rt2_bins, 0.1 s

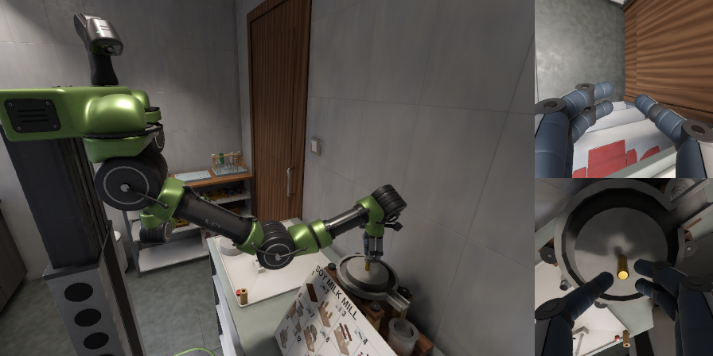R 730 -288 260, -4 -5 -100, -44 -89 6, 22, tips 0 -20 145, 12 19 147, -12 19 147. L 357 577 72, 48 36 -80, 87 -9 48, 22, tips 0 20 145, 12 -19 146, -12 -18 147. Base. Camera 152 -795 805, 36 86 -36, 92 -39 -1

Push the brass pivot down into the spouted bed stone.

0 125 122 127 132 125 128 211 128 128 128 128 128 128 128 128 128 128 128 128 128 128 128 210 128 128 128 128 128 128 128 128 128 128 128 128
